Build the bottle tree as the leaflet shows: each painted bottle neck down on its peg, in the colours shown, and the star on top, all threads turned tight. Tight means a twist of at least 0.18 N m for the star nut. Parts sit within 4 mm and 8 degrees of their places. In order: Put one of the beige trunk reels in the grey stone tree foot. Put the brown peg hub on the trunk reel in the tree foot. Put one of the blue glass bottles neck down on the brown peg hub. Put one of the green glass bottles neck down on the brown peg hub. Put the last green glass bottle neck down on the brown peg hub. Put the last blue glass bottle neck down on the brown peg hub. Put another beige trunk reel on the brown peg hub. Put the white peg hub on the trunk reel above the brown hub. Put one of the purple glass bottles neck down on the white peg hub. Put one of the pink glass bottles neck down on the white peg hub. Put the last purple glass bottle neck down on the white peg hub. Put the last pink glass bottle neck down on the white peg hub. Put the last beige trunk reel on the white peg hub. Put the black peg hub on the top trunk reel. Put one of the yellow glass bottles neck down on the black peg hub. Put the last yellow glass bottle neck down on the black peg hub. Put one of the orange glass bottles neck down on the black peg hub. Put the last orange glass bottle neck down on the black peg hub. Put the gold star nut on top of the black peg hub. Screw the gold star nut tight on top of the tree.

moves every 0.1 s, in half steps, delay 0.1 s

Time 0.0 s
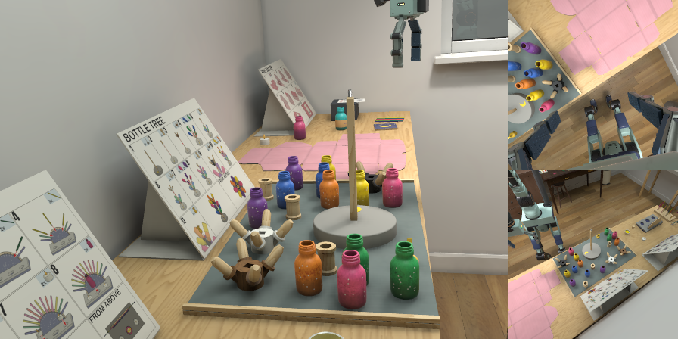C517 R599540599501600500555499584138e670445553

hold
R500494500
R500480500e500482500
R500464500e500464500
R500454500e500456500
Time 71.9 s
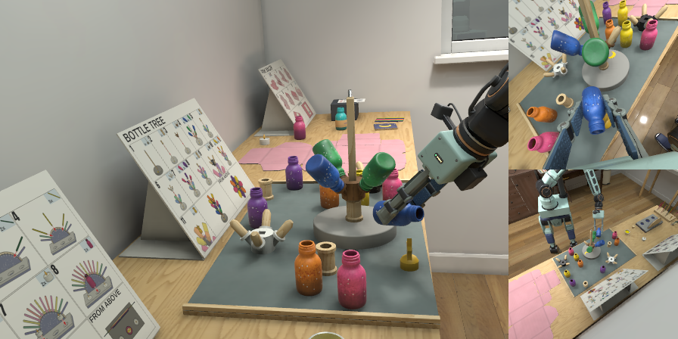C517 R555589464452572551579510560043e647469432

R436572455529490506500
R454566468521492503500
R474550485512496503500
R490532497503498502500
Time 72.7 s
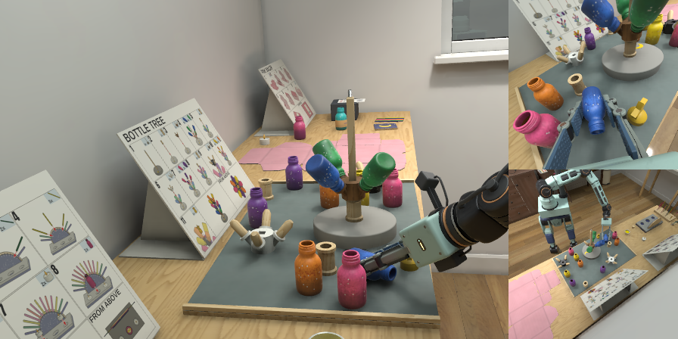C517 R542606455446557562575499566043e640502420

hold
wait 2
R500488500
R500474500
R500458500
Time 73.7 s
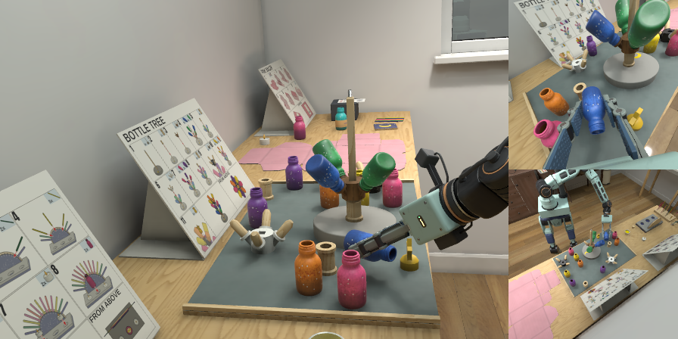C517 R542597455446557561575500566043e641495421

R502544501
R502544501
R500532500
R500516500
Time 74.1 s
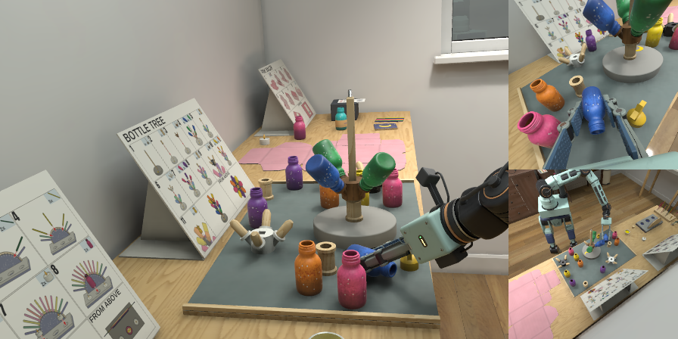C517 R542605455445556562574499567043e641501420

hold
hold
hold
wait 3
R500500500500500500510
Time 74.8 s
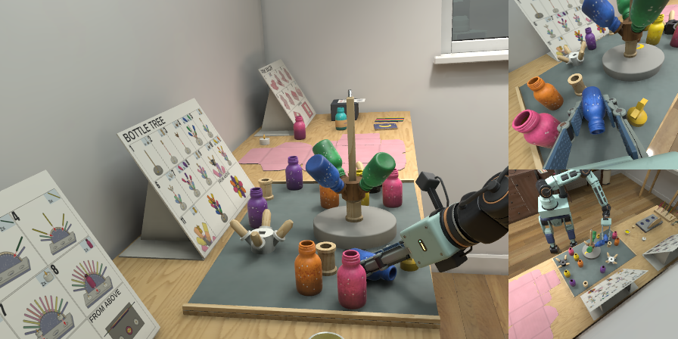C517 R542606455445557561574499567043e641503419

hold
R500498500496500495500
R499496502488500488500
R498496503475500479500
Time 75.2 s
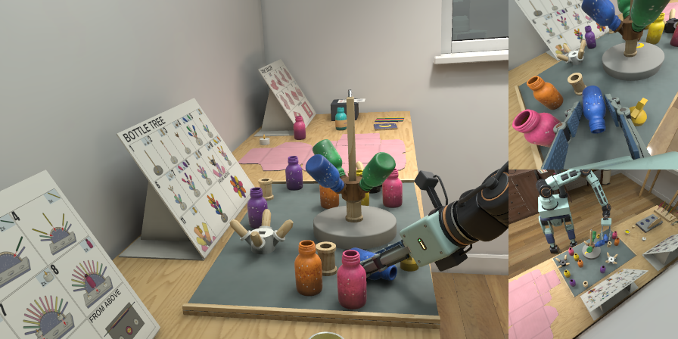C517 R542606455446559560574499567053e640502420

R498498503465500468500
R498498503458502461500
R498498503454502459500
R496496502454500459500
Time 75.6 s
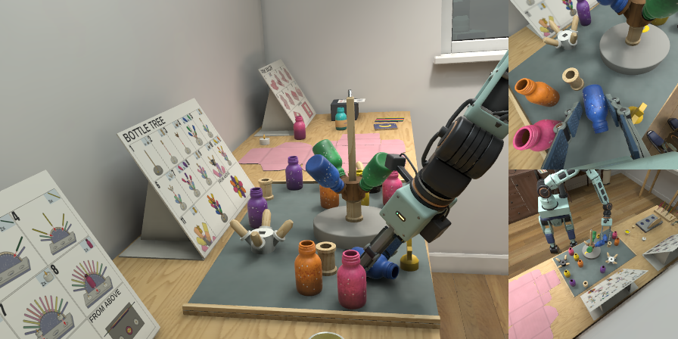C517 R542606456464584541574499567053e626483434

R495496504456500460500
R495496501457502463500
R495496501460502465500
R497498501470500473500
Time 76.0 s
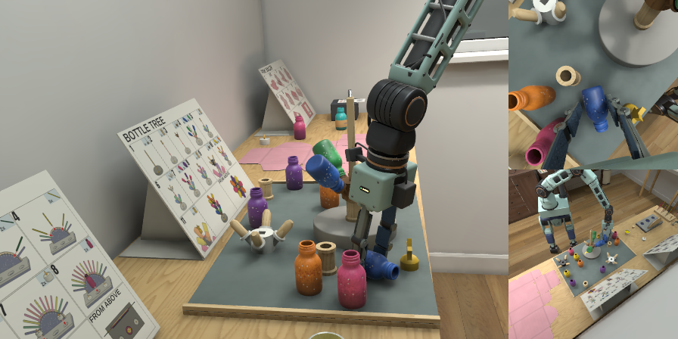C517 R541606457489599513575499567053e606472466

R497500501480500483479
R500502500491500492500
R500504500
R501504498498500499500
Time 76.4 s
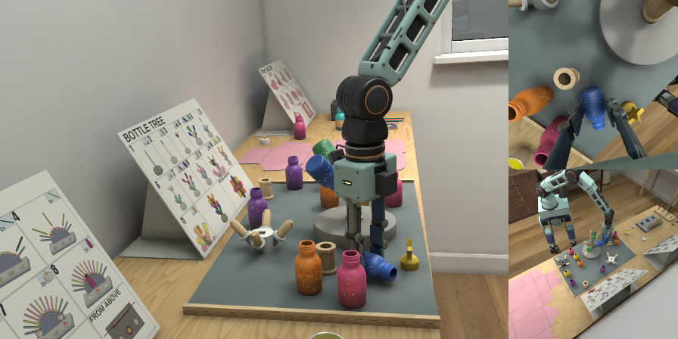C517 R541606457500600501574499567043e599474480

hold
hold
R501488498
R499468502500502500500
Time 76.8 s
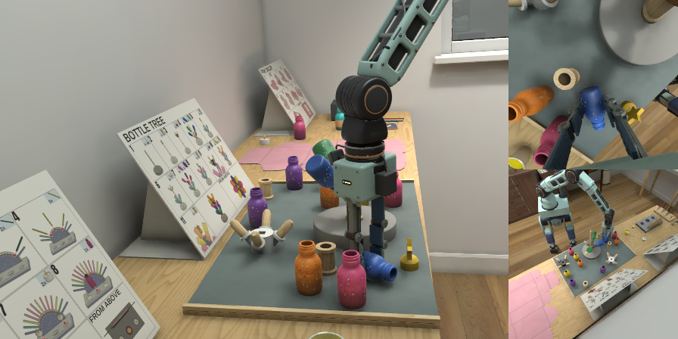C517 R541605457500600501575499567042e598474481

R490434513501512498500
R480408526500522496500e518462525
R452410539499530497500e506480529
R424432550501538498500e487510525
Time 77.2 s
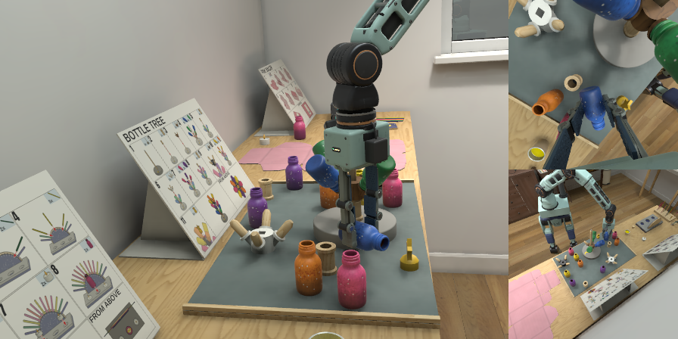C517 R538590460501600501582499558042e602467483

R400462559500540500500e466544522
R389488562499538502500
R389502574500538504500
R401506585500540504500
